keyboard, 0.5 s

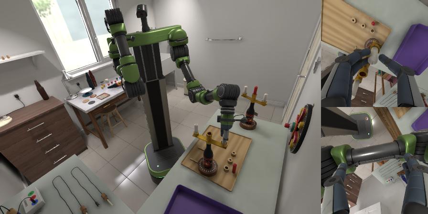R -241 214 902, 0 100 0, 28 0 -96, 126, tips 0 -75 146, 12 74 147, -12 74 147. L 255 573 564, 3 100 6, -30 7 -95, 17, tips 0 18 145, 12 -17 147, -12 -16 147. Base. Camera 1662, -7 53 85, 99 13 0

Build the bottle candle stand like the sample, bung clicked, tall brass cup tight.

L> d33 r30 s4 k1 q5 z11 thumb 0 1 1 index 0 -3 0 middle 0 -3 0
